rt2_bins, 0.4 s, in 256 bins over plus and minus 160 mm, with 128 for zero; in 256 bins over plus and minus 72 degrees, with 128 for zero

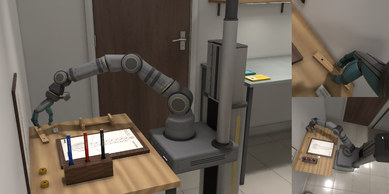R 625 -190 56, 0 1 -100, 99 16 0, 34, tips 13 17 105, 18 63 105, 3 63 105. Base. Camera 639 1172 613, -32 -89 -32, -94 34 -1

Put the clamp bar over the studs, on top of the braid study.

0 136 129 102 128 128 128 185 128 132 127 128 125 128 128 124 128 128 128 128
